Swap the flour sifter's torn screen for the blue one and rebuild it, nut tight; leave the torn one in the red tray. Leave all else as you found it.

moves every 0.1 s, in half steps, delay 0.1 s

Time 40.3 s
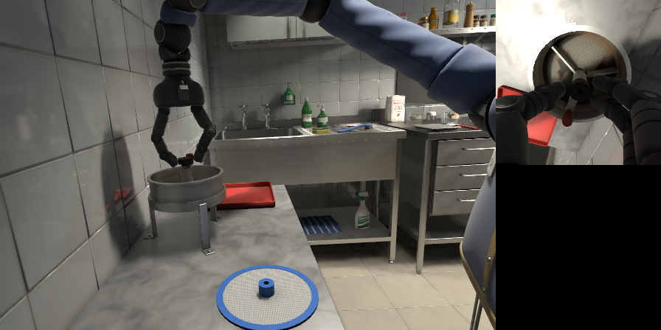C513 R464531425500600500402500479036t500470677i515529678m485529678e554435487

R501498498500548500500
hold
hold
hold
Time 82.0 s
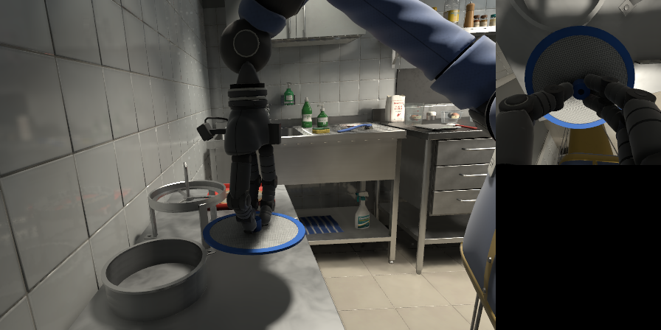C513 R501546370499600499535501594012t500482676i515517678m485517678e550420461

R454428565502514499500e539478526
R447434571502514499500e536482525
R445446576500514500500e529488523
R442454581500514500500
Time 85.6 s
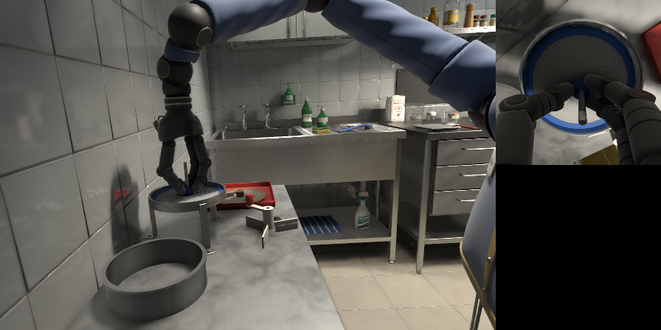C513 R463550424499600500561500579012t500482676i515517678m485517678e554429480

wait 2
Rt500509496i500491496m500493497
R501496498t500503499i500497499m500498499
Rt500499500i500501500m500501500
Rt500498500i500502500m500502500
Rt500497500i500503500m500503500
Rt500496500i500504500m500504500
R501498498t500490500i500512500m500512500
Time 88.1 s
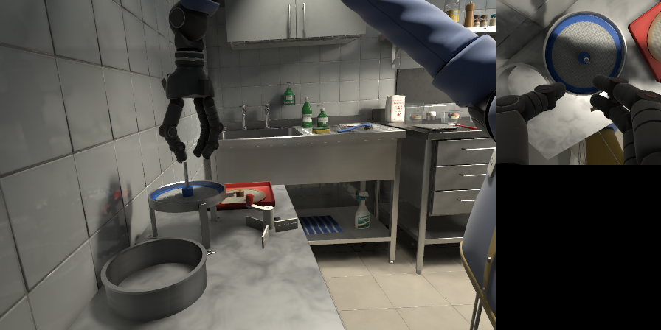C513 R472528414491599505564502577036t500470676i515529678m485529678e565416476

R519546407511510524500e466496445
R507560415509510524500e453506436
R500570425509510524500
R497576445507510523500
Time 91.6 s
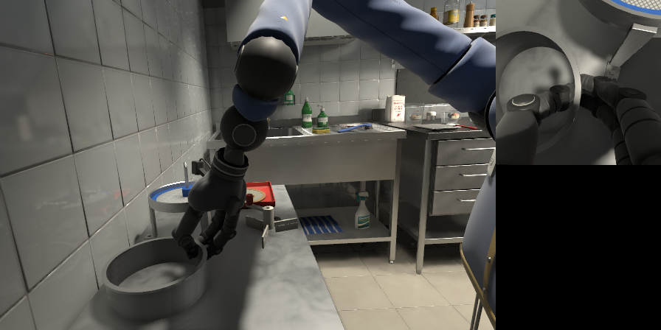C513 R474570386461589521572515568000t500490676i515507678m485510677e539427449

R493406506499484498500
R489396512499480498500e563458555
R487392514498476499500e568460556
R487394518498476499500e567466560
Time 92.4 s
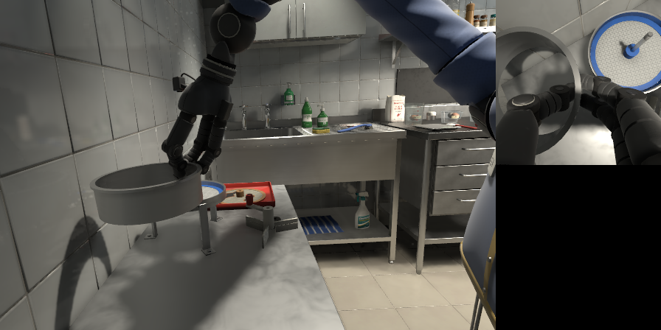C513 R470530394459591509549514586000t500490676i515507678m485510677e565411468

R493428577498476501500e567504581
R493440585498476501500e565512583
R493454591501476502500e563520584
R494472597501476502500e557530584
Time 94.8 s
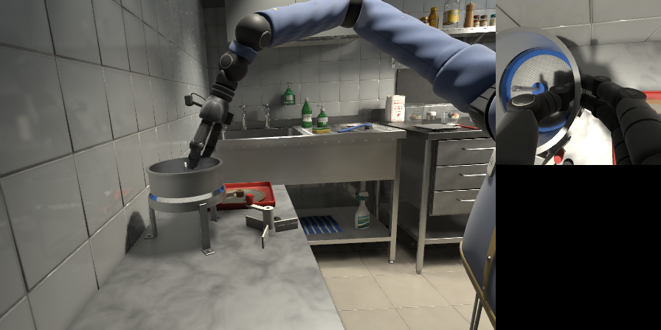C513 R465540446457589488506516598000t500490676i515507678m485510677e589433516

R503520497
R503516497
R501506498
hold
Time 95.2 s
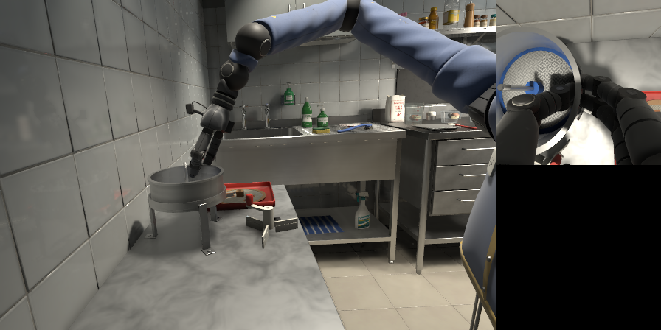C513 R466545446457589488506516598000t500490676i515507678m485510677e588436517

hold
Rt500518491i500486494m500486494
Rt500501500i500499500m500499500
Rt500499500i500501500m500501500
Rt500498500i500503500m500503500
Rt500497499i500504499m500504499
Rt500493500i500511500m500508500
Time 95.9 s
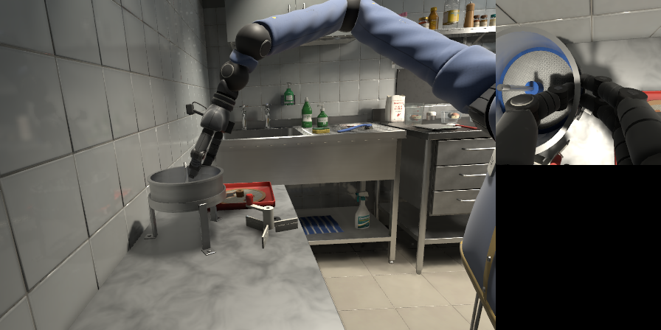C513 R466545446457589488506517598001t500487677i515509678m485512677e588436517

Rt500485500i500516500m500513501
Rt500488500m500510501
Rt500493500
R501494498t500498500m500503500
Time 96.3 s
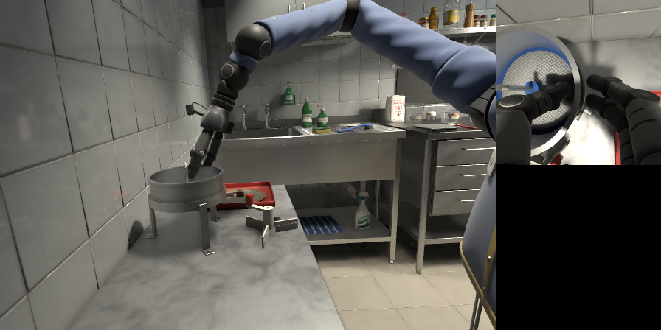C513 R466545446457589488506517598026t500475676i515523678m485523678e588436517

R501476498t500491500i500510500m500510500
R501454498e515482494
R501438496e520474490
R501432496e520474490
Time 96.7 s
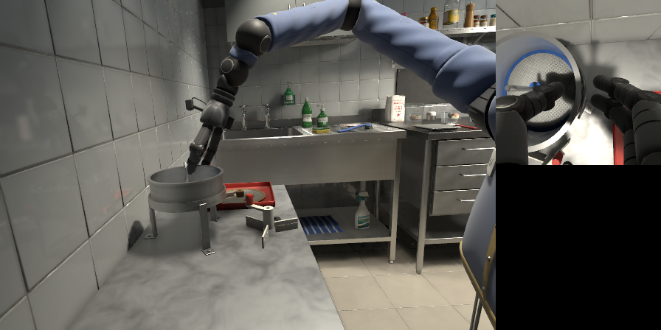C513 R466541446456589488506517598042t500467676i515532678m485531678e590434516

R503436495
R509446493
R527468484498508494500
R544490473495520489500
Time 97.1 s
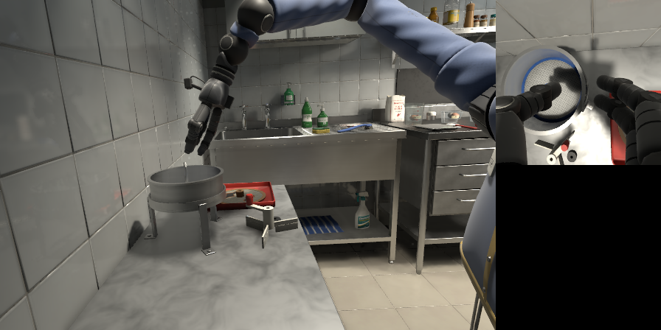C513 R466528445456589488506517598048t500464676i515535678m485534678e594428514

R553500466491526484500
R555504466493530481500e496486485
R555508466493532481500e493484481
R551508467493530481500
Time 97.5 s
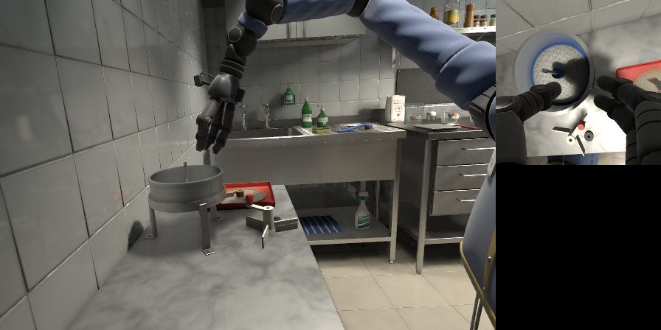C513 R477528440464593490526520595048t500464676i515535678m485534678e595425511

R534506480496520487500
R514502490498510494500
R523506485498514492500
R542512473496524487500
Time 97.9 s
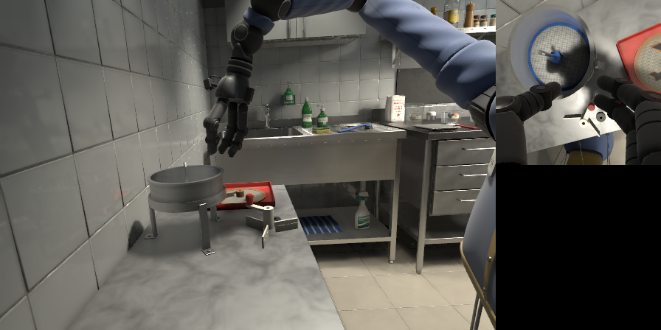C513 R484529435471595492542520588048t500464676i515535678m485534678e594423509

R551514467497530482500
R551516467497534482500e482492482
R549522469497534482500e481494485
R549524469499534482500e477500486
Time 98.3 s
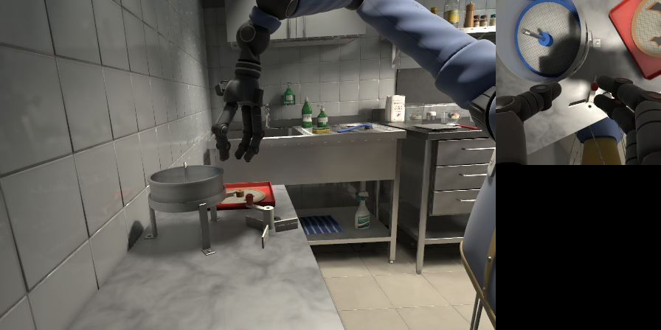C513 R494533430480598495562517577048t500464676i515535678m485534678e591422506

R548528470499534484500e473504487
R544534471499534484500e470508488
R539540476501534483500e461512488
R534548480502532485500e457518487
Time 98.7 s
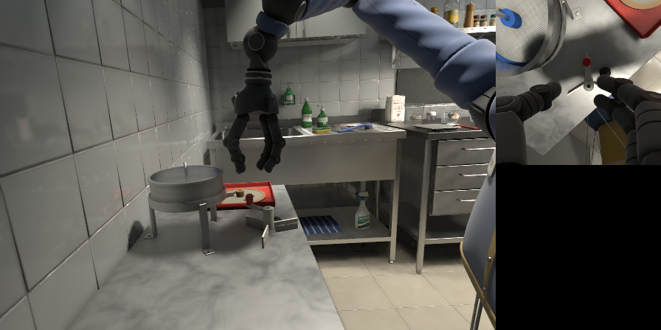C513 R505539424491600498581509558048t500464676i515535678m485534678e585421502

R522548483501522489500e463520494
R512544490500512494500
R507526496501506496500
R503508497
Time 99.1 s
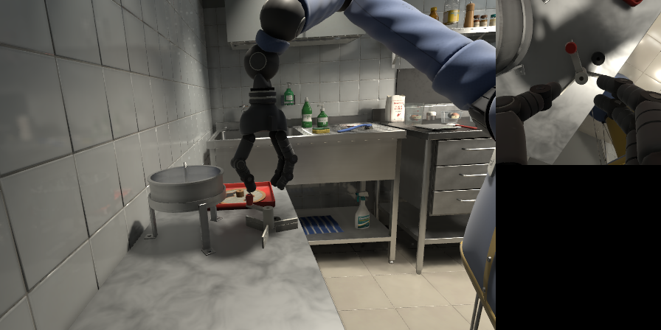C513 R510550421499600500590501543048t500464676i515535678m485534678e577425500

hold
hold
R501516498t500503500i500497500m500497500
R502536499t500504500i500495500m500495500
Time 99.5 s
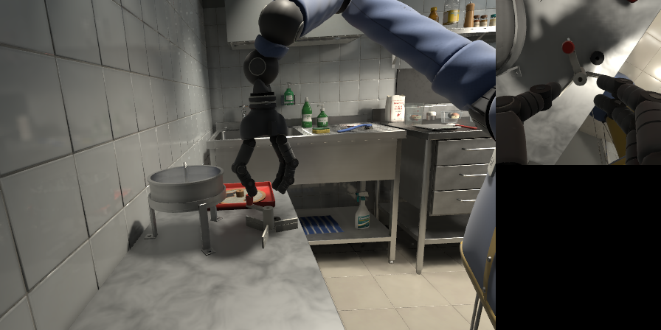C513 R510551421500600500591500542048t500464676i515535678m485534678e576426500

R500552500t500504500
R499556498t500504500i500496500m500495500e473532508
R501550498501500502500t500504500i500496500m500495500e476526505
R503538497t500504500i500496500m500495500
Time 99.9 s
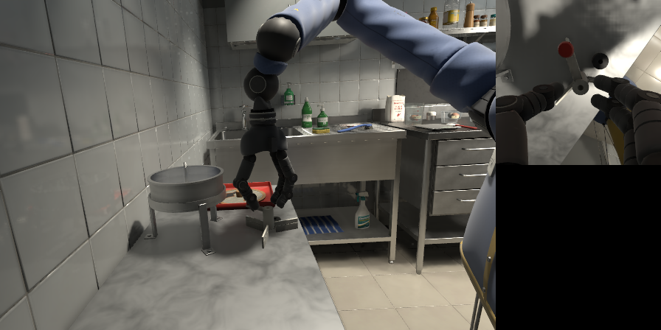C513 R510561421500600500591500542038t500469676i515530678m485529678e571431501

R501524498t500504500i500496500m500495500
R501516498t500504500i500496500m500495500
R501506498t500504500i500496500m500495500
Rt500504500i500496500m500495500
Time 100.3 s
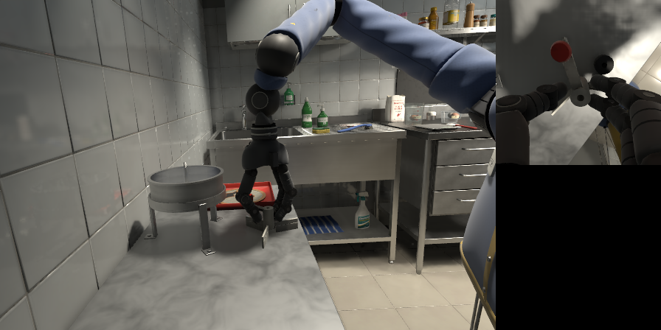C513 R510568421500600500591500542028t500474676i515525678m485523678e568434502

Rt500504500i500496500m500495500
Rt500504500i500496500m500495500
R499498498t500504500i500496500m500495500
Rt500501500i500496500m500499500
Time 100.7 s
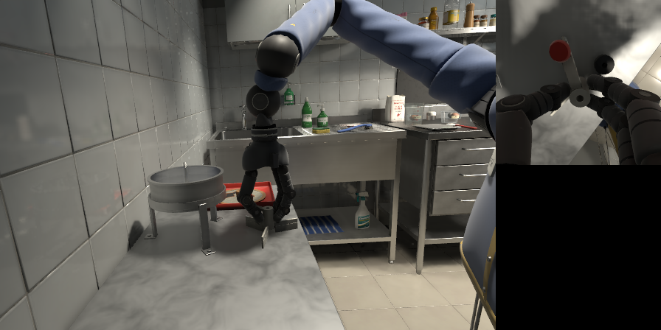C513 R510569421500600500591500542018t500479676i515521678m485518678e568435502

Rt500499500i500496500
R501498498i500496500
Rt500504499i500499500m500496499
Rt500510497i500496498m500492497
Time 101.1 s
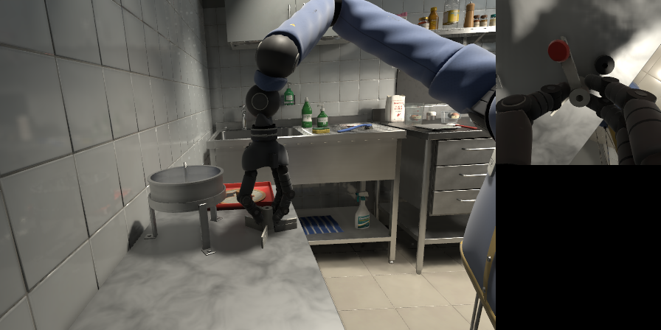C513 R510569421500600500591500542016t500479676i515517678m485517678e568435502

hold
Rt500510496i500494497m500492497
hold
hold
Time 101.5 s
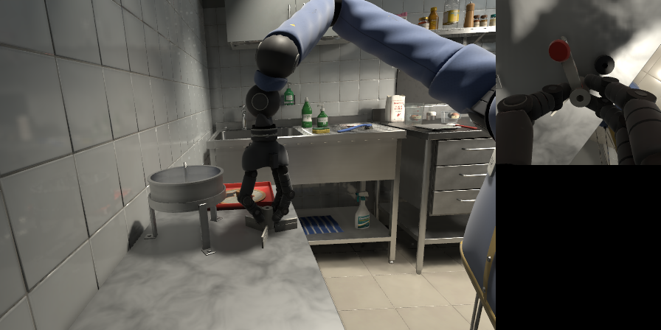C513 R510569421500600500591500542013t500481676i515517678m485516678e568435502

Ri500493498m500492497
R501496498
R501478498
R501454498t500510497m500491497
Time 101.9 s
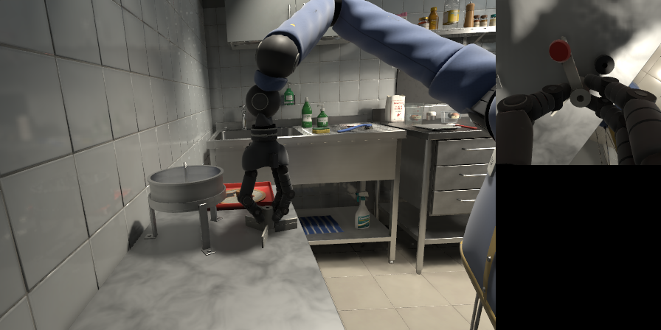C513 R510568421500600500591500542013t500481676i515517678m485516678e568435502

R501428498500506500500t500510496e537466498
R501410498500512500500t500511496i500492497m500490497e545458496
R501396498500522500500e548456495
R501390498500530500500t500513495i500490496m500489496e548458493
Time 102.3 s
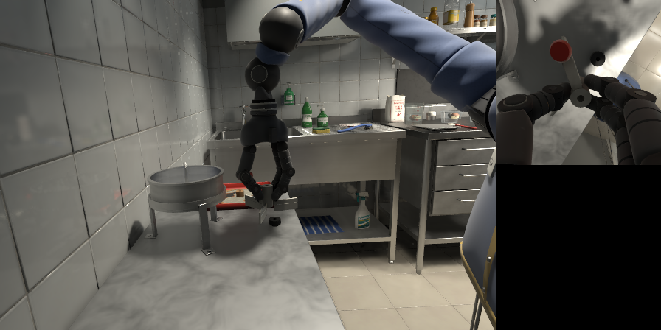C513 R510552421499600500593501536012t500481676i515517678m485516678e575428501

R497390497499532498500m500488495e545458489
R491390498499534498500e539460483
R473398499502534499500
R451412502502532499500
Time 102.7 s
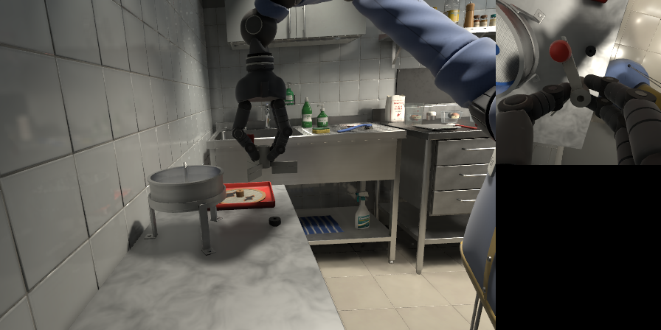C513 R509529422500600500599500512012t500481676i515517677m485515678e585418499

R424434503500532500500
R407456503500532500500e458490456
R397476504502532499500e451486439
R393488505502534499500e449482429
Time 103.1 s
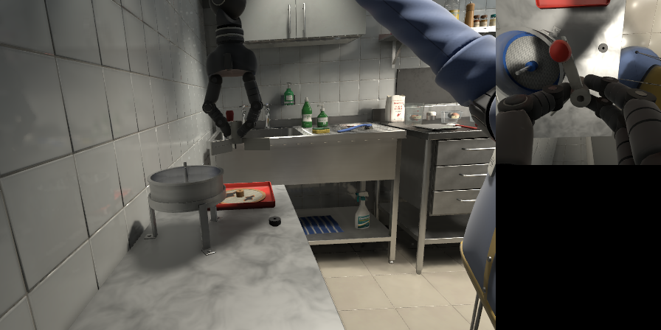C513 R492516423500600499599500488012t500481676i515516677m485515678e582413490

R395500505501532502500e443498439
R400508506501530504500
R419518507503520503500
R438522503502510501500
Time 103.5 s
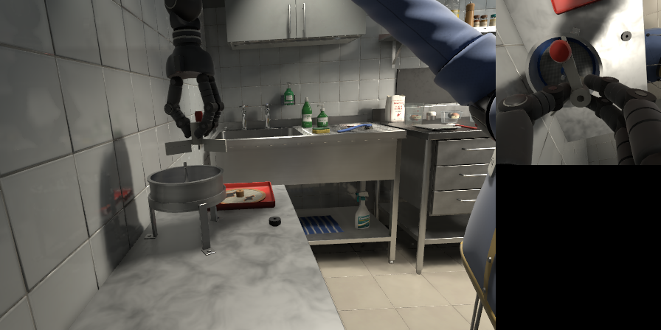C513 R469517424501600500594499465012t500481676i515516677m485515678e570413477

R468532499501504502500
R491538498
R502526499
hold
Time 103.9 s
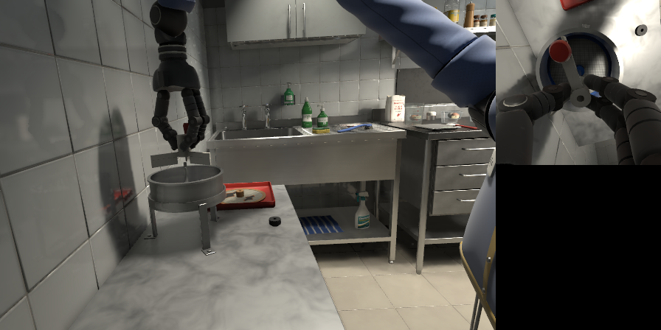C513 R463524425500600500593500462012t500481676i515516677m485515678e562417475

hold
hold
R501500498
R501504498
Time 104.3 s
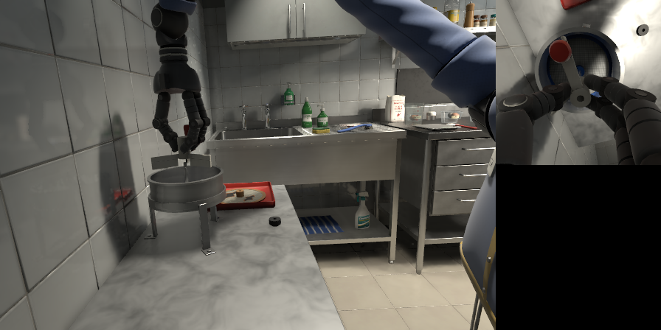C513 R463524425500600500593500463012t500481676i515516677m485515678e562418476

R501506498
R501508498
R501508498
R501508498
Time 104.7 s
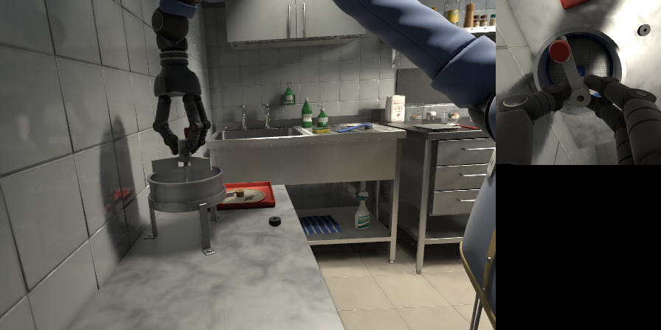C513 R463526425500600500593500463012t500481676i515516677m485515678e561419476

R501508498
hold
hold
hold
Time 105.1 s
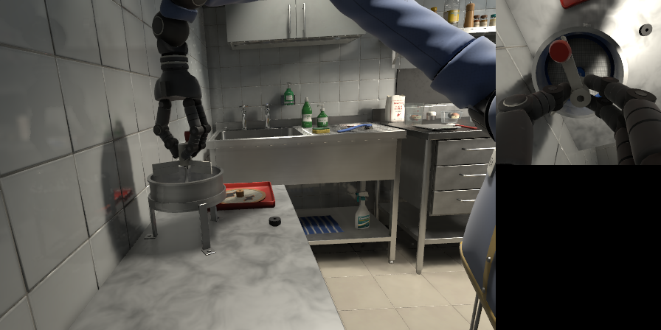C513 R463528425500600500593500463012t500481676i515516677m485515678e561420477

R501514496
R501532496e487516506
R499544498e484520509
R501546498
